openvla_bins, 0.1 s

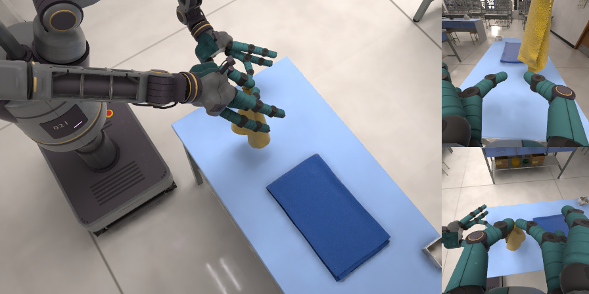R 91 -181 1312, 72 -9 69, 45 82 -35, 1, tips 0 -17 232, 37 127 231, 0 12 234, -37 127 231. L 72 -243 1635, 57 81 -11, -82 55 -18, 42, tips 0 37 231, 37 -163 207, 0 -34 234, -37 -159 211. Camera 2396, -5 -37 -93

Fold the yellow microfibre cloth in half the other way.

130 128 127 129 131 135 0 128 129 128 128 128 128 128 126 127 128 128 128 128 130 128 128 128 126 53 128 132 130 128 126 126 128 124 130 128 127 126
